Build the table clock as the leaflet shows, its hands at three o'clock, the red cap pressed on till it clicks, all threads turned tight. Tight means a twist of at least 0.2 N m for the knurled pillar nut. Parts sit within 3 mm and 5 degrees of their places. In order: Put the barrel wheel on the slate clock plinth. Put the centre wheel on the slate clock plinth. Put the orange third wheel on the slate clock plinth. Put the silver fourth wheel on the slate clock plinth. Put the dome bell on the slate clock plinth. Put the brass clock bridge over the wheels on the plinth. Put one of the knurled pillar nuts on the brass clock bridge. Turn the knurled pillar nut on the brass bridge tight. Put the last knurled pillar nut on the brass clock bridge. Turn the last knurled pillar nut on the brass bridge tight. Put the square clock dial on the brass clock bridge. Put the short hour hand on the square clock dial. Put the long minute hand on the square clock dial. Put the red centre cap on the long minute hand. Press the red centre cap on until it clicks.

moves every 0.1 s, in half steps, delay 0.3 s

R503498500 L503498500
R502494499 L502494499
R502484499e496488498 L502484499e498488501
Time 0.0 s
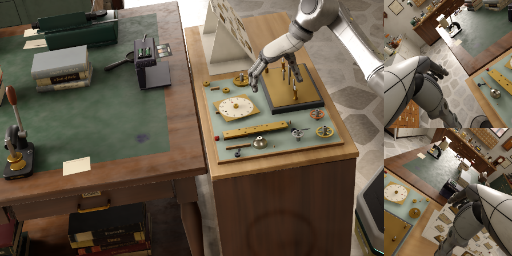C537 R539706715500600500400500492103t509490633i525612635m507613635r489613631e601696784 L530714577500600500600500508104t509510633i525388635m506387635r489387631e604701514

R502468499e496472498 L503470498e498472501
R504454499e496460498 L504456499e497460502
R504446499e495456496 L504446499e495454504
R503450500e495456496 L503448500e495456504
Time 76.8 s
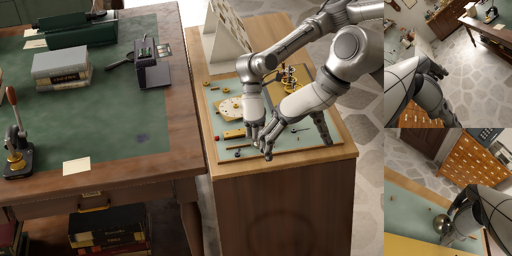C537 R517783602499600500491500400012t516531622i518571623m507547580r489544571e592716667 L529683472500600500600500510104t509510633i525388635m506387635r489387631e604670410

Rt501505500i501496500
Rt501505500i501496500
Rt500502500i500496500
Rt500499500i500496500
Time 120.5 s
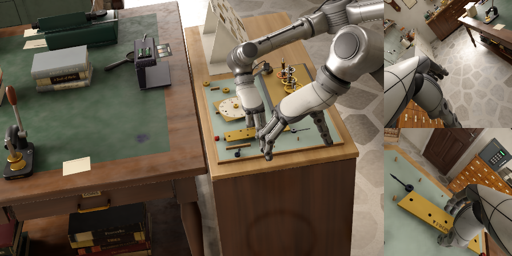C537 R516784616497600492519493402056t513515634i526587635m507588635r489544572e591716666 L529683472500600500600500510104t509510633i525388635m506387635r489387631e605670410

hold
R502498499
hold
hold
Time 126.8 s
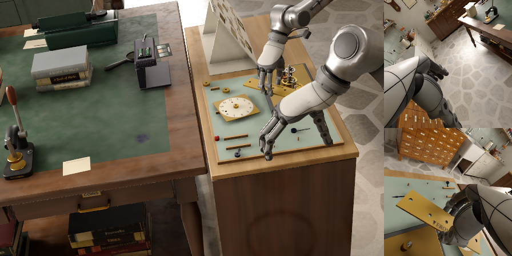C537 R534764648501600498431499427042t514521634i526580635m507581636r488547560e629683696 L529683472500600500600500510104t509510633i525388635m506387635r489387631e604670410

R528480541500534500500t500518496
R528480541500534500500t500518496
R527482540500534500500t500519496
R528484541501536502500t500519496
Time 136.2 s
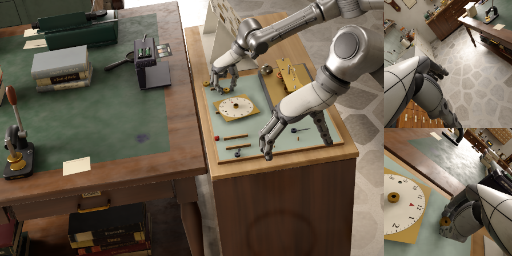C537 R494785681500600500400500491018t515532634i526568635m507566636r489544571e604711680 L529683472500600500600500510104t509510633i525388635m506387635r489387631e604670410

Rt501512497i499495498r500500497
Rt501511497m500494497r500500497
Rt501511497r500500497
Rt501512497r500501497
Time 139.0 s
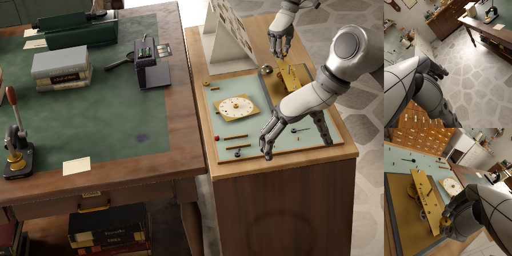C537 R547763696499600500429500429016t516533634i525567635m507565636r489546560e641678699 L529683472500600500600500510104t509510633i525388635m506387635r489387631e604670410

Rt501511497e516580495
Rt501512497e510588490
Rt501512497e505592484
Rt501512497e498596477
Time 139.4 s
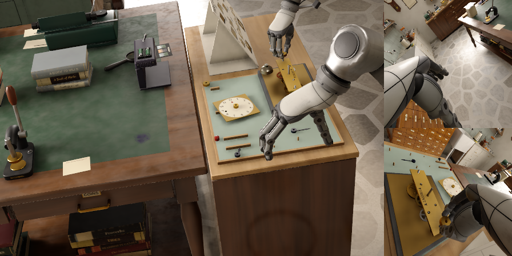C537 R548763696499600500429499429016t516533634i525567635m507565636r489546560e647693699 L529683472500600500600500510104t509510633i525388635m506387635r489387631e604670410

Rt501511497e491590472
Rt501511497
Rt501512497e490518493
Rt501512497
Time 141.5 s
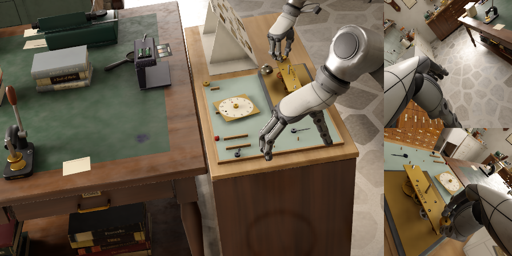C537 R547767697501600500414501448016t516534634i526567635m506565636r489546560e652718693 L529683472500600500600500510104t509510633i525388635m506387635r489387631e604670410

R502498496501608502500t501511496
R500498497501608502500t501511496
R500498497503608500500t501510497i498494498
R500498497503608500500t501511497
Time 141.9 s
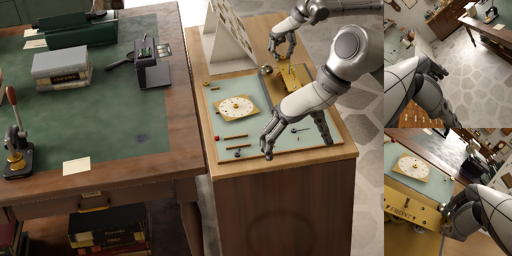C537 R548767697501600499403501525015t516534634i526568635m506565636r489546560e659730687 L529683472500600500600500510104t509510633i525388635m506387635r489387631e604670410

R500498497502600499500t501511497
R500496497502582499500t501512497
R500496497503556498500t500507498i500497499m500497499
R500496497502528496500t500501500i500499500m500499500
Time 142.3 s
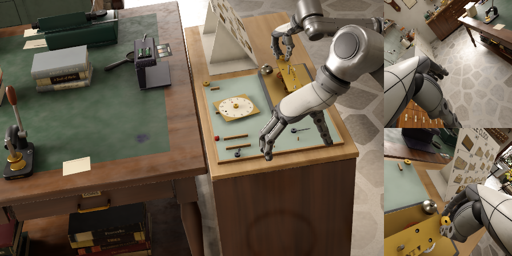C537 R548767697499600499450500587016t516533634i525567635m506564636r489546560e646744676 L528683472500600500600500510104t509510633i525388635m506387635r489387631e604670411

R502494499500508497500t500499500i500501500m500501500
hold
R502494496500490500500i500501500m500501500
R502496496500468500500t500499500i500501500m500501500
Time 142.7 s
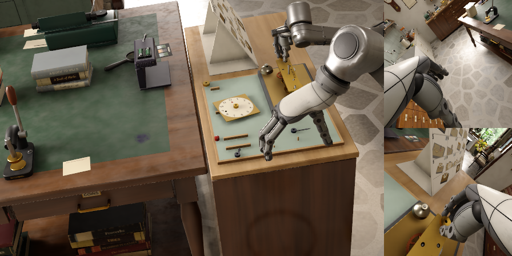C537 R548767697500600500474500597018t515532634i526568635m506565636r489546560e638747672 L529683472500600500600500510104t509510633i525388635m506387635r489387631e604670410

R502498499500444500500t499496500i500504500m500504500
R503498500500418500500t499493500i500508500m500511499r500498504
R503498500500402500500t499495500i500507500m500512498r500497507
R504496499498396501500i500503500m501506499r500498508
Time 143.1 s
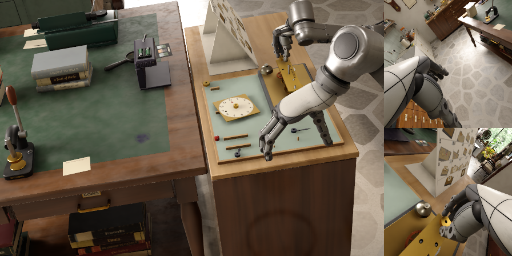C537 R547766696501600500452500588022t515530634i526570635m506568636r489546560e644744675 L528683472500600500600500510104t509510633i525388635m506387635r489387631e604670410

R504496499497394502500m501500500r500499506
R503496500497394502500r500500504
R503496500497396502500
R503496500497396502500
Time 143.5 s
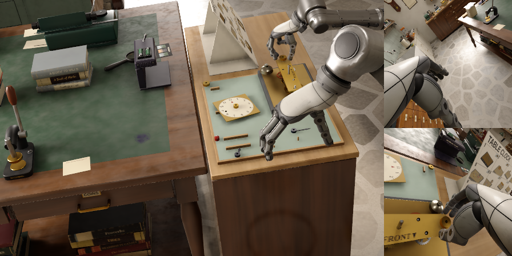C537 R548767696502600501404502529035t514525634i526576635m507578635r489544569e658731686 L529683472500600500600500510104t509510633i525388635m506387635r489387631e604670410

R501496502497396502500r500500501e446454518
R500492500497396502500
R500492497498396501500
R500494497497396500500
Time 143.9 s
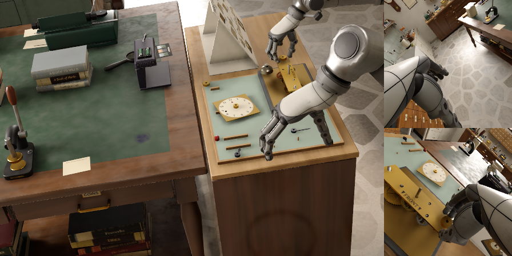C537 R548767697501600501412501452034t514525634i526576635m507577635r489544571e654715694 L529683472500600500600500510104t509510633i525388635m506387635r489387631e604670410

R502494499499402498500
R502494499499420498500
R503494498499444498500
R503494498500472497500
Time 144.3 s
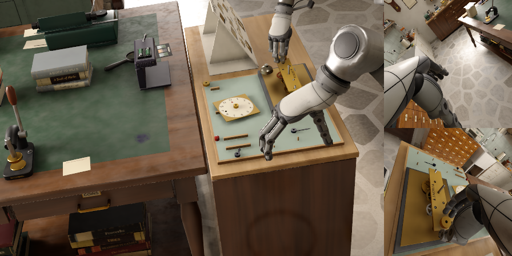C537 R547767697499600500471500404034t514525634i526576635m507577635r489543571e633712692 L528683472500600500600500510104t509510633i525388635m506387635r489387631e604670410

R503496498
hold
hold
hold
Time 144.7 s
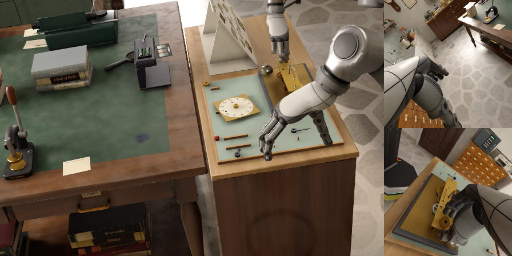C537 R547766697500600500496500400034t514525634i526576635m507577635r489543571e624711690 L529683472500600500600500510104t509510633i525388635m506387635r489387631e604670410

hold
hold
R502498496
hold
hold
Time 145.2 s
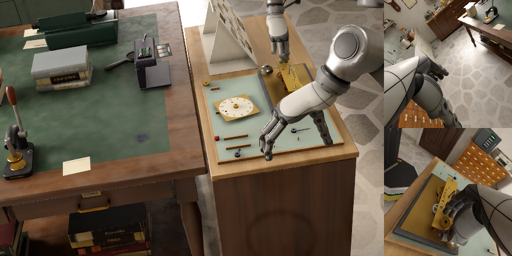C537 R547766696500600500496500400034t514525634i526576635m507577635r489543571e624711689 L529683472500600500600500510104t509510633i525388635m506387635r489387631e604670410

Rt500502500m500499500
Rt501505500i500496500m500496500
R502498499t501505500m500495500
Rt501505500i500495500m500495500
Rt501504500i500495500m500495500
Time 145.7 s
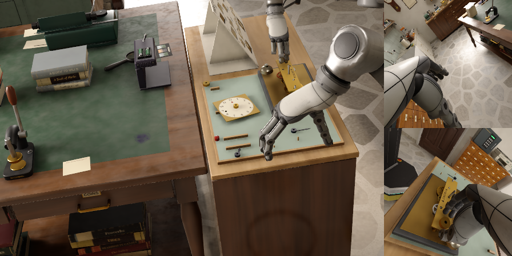C537 R547766696500600500496500400031t515527634i526575635m507575635r489543571e624711689 L529683472500600500600500510104t509510633i525388635m506387635r489387631e604670410

Rt500499500i500495500m500495500
Rt500499500i500495500m500495500
Ri500495500m500495500
Ri500495500m500495500
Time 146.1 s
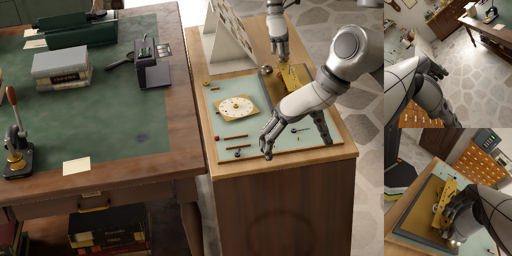C537 R547767696500600500496500400021t515531635i526568635m507568635r489543571e624711689 L529683472500600500600500510104t509510633i525388635m506387635r489387631e604670410

Rt500504499i499499499m500499499
Rt501508498i499498499m499498498r500500499
Rt501512497i499496498m499496498r500500497
Rt501512497i499494498m499495498
Rt501511497m500494498r500500497
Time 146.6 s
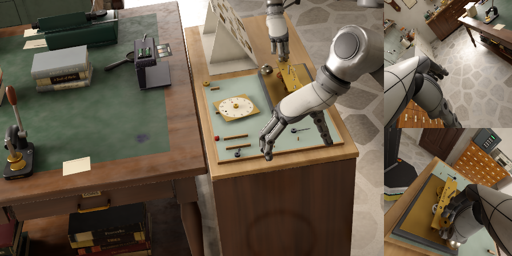C537 R547767696500600500496500400019t515530634i526565635m507565635r489543571e624712689 L529683472500600500600500510104t509510633i525388635m506387635r489387631e604670410

R503498498t500511498r500500497
Rt500511497r500500497
R503498498500502500500t500511497m500495498r500500497
R503500498500518500500t500511497r500501497
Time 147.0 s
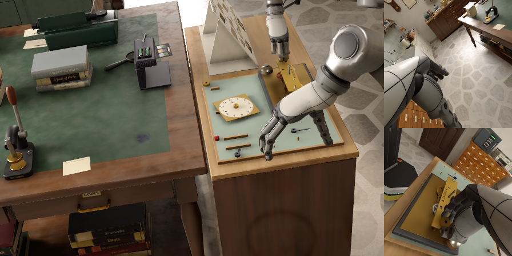C537 R547767696500600500496500400017t515532634i526565635m507565635r489544568e624712689 L529683472500600500600500510104t509510633i525388635m506387635r489387631e604670410

R504498499501542502500t500511497r500501497
R504498499501568502500t500511497r500501497
R504500499500590500500t500511497r500501498
R504500499498600501500t500511497r500501498
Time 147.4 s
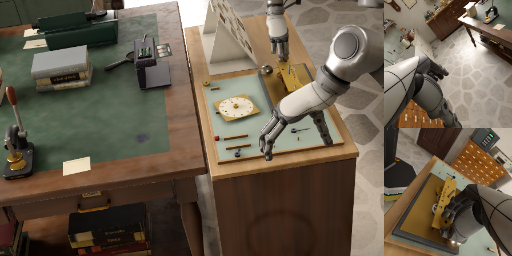C537 R547767696500600500486500401017t515531634i525565635m507565635r489544564e629712691 L528683472500600500600500510104t509510633i525388635m506387635r489387631e604670410

R504500499500600503500t500511497r500501499
R504500499501600502500t500511497r500501499e584510503
R503500498501600502500t500511498
R505500496500600503500t499510498e548544484
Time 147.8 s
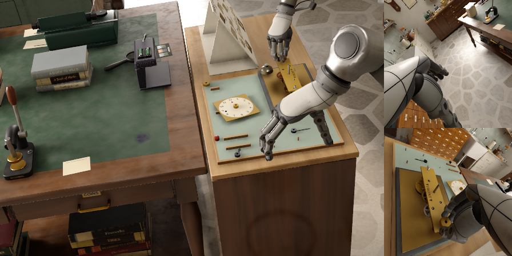C537 R547767697501600500427501431017t515532634i525565635m507565635r489546561e649713694 L529683472500600500600500510104t509510633i525388635m506387635r489387631e604670410

R505500496501600504500t499511498
R502500496501600502500t499510497
R502500496501600502500t499510497e468584454
R502500496503602500500t499510497
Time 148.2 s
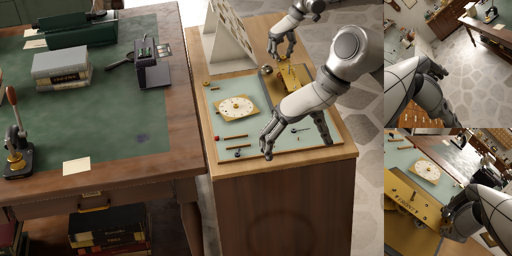C537 R547767697501600499400501501017t516532634i526566635m507566635r489546560e660721691 L529683472500600500600500510104t509510633i525388635m506387635r489387631e604670410

R502498496503600500500t499510497
R502498496502586499500t499510497
R502498496502566499500t499508498i499495499
R502498496502540499500t499504499i500498499m500498499
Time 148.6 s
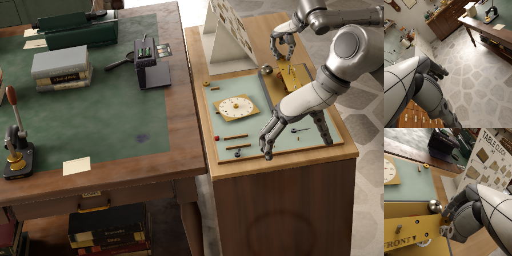C537 R547767697500600499428500570017t516532634i526566635m507566635r489546560e651738682 L529683472500600500600500510104t509510633i525388635m506387635r489387631e604670411

R502496496t500499500i500501500m500501500
hold
R500496497t500499500
R500496497502482499500t500499500i500501500m500500499
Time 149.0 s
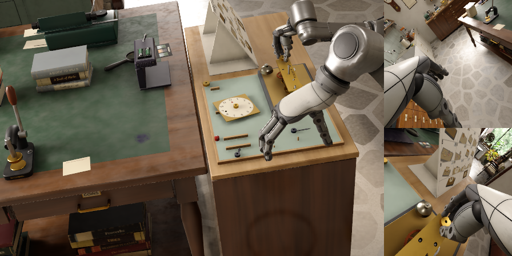C537 R547767697499600500462500593018t515532634i526566635m507566635r489546560e643742677 L528683472500600500600500510104t509510633i525388635m506387635r489387631e604670410

R502496499500458500500t500497500i500502500m500502500e536476525
R503498500500432500500t499494500i500507500m500507500r500499502
R504496499498410501500t499494500i500508500m500509500r500499506
R504496499498402501500t500497500m500506500r500499507
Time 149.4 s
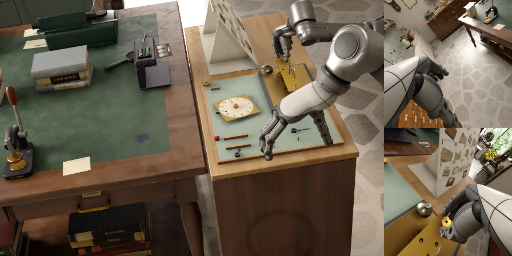C537 R547767696500600500453500588021t515531634i526568635m507568635r489546560e646740679 L528683472500600500600500510104t509510633i525388635m506387635r489387631e604670410

R503496500500400503500r500499506
R503496500498400501500r500499505
R503496500497400502500r500499504
R501496502497400502500e474428529
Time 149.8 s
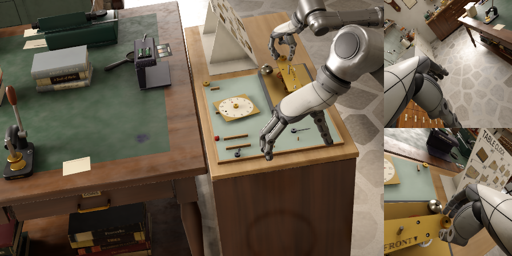C537 R547767696501600501408501540035t514525634i526576635m507577635r489545566e659727689 L529683472500600500600500510104t509510633i525388635m506387635r489387631e604670410

R501494502498400501500
R502494499498400501500
R500494497496400501500
R500494497497400500500
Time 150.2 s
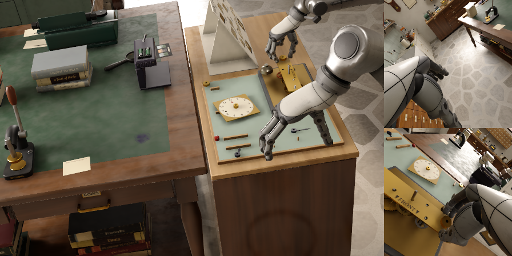C537 R548767697501600501406502465035t514525634i526576635m507577635r489544571e655711695 L529683472500600500600500510104t509510633i525388635m506387635r489387631e604670410

R500494497499400498500
R502494496499414498500
R502494496499434498500
R503494498499462498500
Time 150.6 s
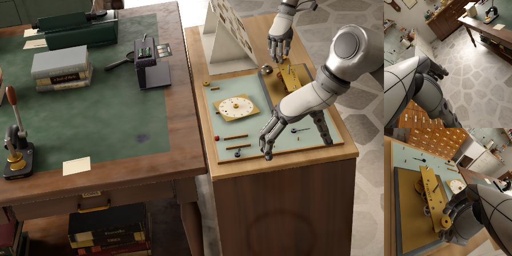C537 R547767697500600501456501410035t514525634i526576635m507577635r489544571e635710693 L528683472500600500600500510104t509510633i525388635m506387635r489387631e604670410

R503494498500486497500
hold
hold
R503498500500500500500i500499500m500499500
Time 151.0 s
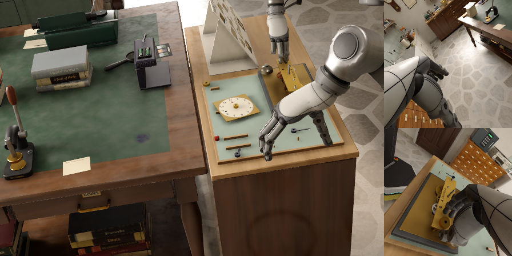C537 R547766696500600499496499400035t514525634i526576635m507577635r489544571e625710690 L528683472500600500600500510104t509510633i525388635m506387635r489387631e604670410

R503500500t501504500i500495500m500495500
Rm500495500
Rt501504500i500495500m500495500
R503498498t501503500i500495500m500495500
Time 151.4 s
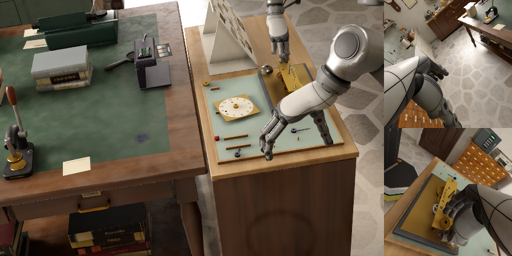C537 R547767697500600500496500400034t514525634i526576635m507576635r489544571e624710690 L529683472500600500600500510104t509510633i525388635m506387635r489387631e604670410

R503500498500504500500t500503500i500495500m500495500
R503498498500524500500t500503501i500494500m500494500
R503498498501548502500t500503501i500494500m500494500
R504498499501572502500t500501500i500498500m500499500
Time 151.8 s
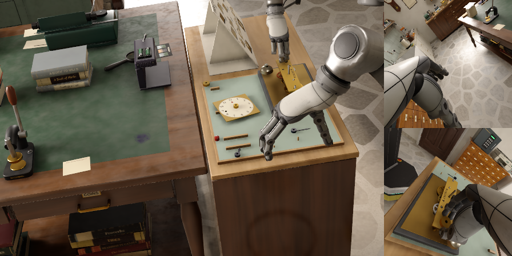C537 R547767697500600500496500400022t515530634i526569636m507569636r489544571e624710690 L529683472500600500600500510104t509510633i525388635m506387635r489387631e604670410

R503498500500590500500t500505498i499498499m500498498
R503498500501600502500t501510496i499497498m499496497r500500497
R503498500501602502500t501512497i499495498m499493497
R503496500500600503500t501510497m499492497r500500497e582496507
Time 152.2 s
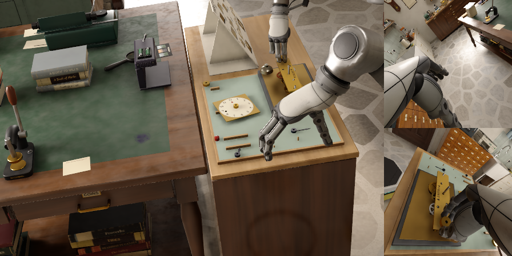C537 R547767696501600501455501411019t515531635i526565636m507567636r489544571e640710694 L529683472500600500600500510104t509510633i525388635m506387635r489387631e604670410

R504496499501600504500t500509498r500500497
R503496498501600504500t500509498i498494498r500500497e546542485
R502496496501600504500t500508498r500500497
R502496496502600503500t500508498r500501497
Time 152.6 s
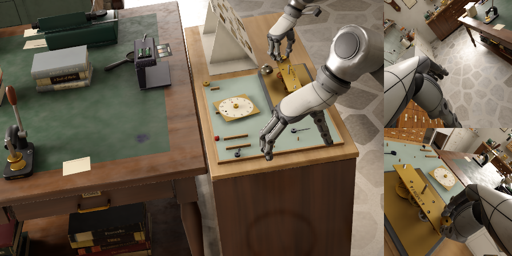C537 R548767697502600500406502467016t516534634i526566635m506567635r489544568e658709696 L529683472500600500600500510104t509510633i525388635m506387635r489387631e604670410

R502496499503602500500t500509497r500501497
R502496499503602500500t500508497r500501497
R502496499503598500500t500509497
R502494499503582500500t500509498m500494498r500501498
